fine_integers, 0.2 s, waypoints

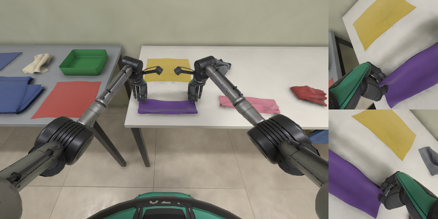R 571 -141 830, -43 -1 -90, 90 1 -43, 7, tips 17 38 123, 22 60 126, 4 59 126, -14 63 123, -29 66 111. L 570 106 832, -43 0 -90, -90 0 43, 9, tips 15 -37 123, 21 -59 125, 4 -63 125, -14 -63 123, -30 -65 111. Base. Head 0 49. Camera 104 0 1359, 61 0 -79, 0 -100 0
57096,-14095,83022,-19690,-19851,4531,670,1684,3797,12331,2165,6049,12618,370,5887,12613,-1364,6268,12269,-2890,6598,11063,57015,10649,83192,19792,-19734,-4393,891,1491,-3703,12273,2125,-5928,12525,368,-6260,12496,-1399,-6334,12269,-2987,-6502,11079,0,0,0,10,8499

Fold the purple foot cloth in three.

57119,-14096,83081,-19693,-19849,4531,4345,1506,1700,12375,2065,7549,12518,401,7601,12534,-1264,7168,12169,-2800,7290,10962,57137,10647,83252,19793,-19727,-4399,4213,1471,-1761,12416,2090,-7519,12525,368,-7560,12496,-1199,-7434,12169,-2768,-7513,10943,-1,21,0,13,8498
